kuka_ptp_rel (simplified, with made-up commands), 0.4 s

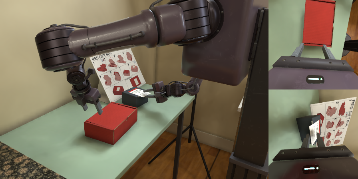R joints 40 54 -114 90 58 -34 -18, 504 -296 82, 92 -6 -38, 37 -3 93, 24. L joints 74 46 -97 91 -52 4 52, 508 129 155, 7 -41 -91, -99 -16 0, 67. Torso joints 847. Base. Camera -161 763 632, 53 -75 -39, -81 -58 1

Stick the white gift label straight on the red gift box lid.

R: PTP_REL {A1 0.03, A2 -0.02, A3 0.05, A4 0.01, A5 -0.09, A6 -0.04, A7 0.01}
R: GRIP(2.1)
L: PTP_REL {A1 0.00, A2 -0.07, A3 -0.01, A4 -0.10, A5 -0.01, A6 0.03, A7 -0.01}
